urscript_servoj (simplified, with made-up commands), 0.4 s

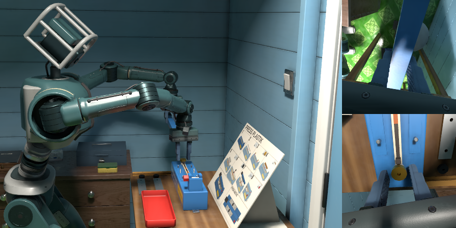R joints 103 -5 -120 59 -62 71 137, 526 45 901, 0 0 -100, -99 -16 0, 33. L joints 111 56 -115 77 103 -85 -73, 519 406 972, 0 -1 -100, 100 -1 0, 25. Torso joints 365. Base. Camera 230 -1763 1477, 13 97 -21, 99 -13 2
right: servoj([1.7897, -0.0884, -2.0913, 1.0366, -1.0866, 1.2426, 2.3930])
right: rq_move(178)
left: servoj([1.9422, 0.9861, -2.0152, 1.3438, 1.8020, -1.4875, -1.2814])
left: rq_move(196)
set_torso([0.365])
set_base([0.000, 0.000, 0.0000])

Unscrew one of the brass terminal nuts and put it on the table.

right: servoj([1.7588, -0.0699, -2.0314, 1.0392, -1.1542, 1.2735, 1.8564])
right: rq_move(255)
left: servoj([1.9439, 0.9866, -2.0148, 1.3453, 1.8016, -1.4890, -1.2802])
left: rq_move(255)
set_base([0.000, 0.000, -0.0002])
